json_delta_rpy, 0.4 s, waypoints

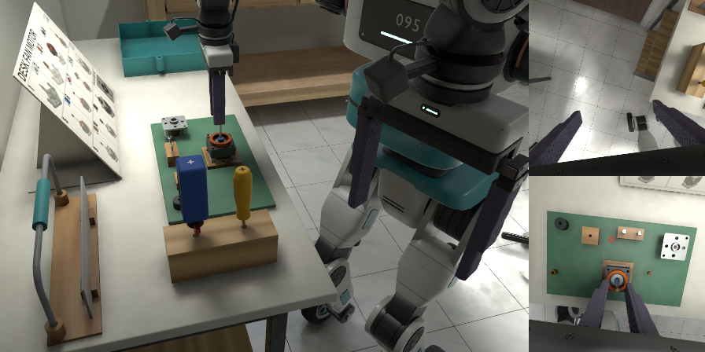R 343 -294 128, 0 0 -100, -46 -89 0, 30. L 504 270 302, 0 0 -100, 0 -100 0, 128. Base. Camera 875 441 652, -54 -59 -61, -75 66 3

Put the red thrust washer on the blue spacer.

{"right": {"position": {"x": 43.2, "y": -11.4, "z": -40.0}, "rotation": {"roll": 0.1, "pitch": 0.1, "yaw": -24.8}}, "left": {"position": {"x": 0.3, "y": 0.1, "z": -0.4}}, "base": {"forward": -0.1, "left": 0.0, "turn_left": 0.0}}
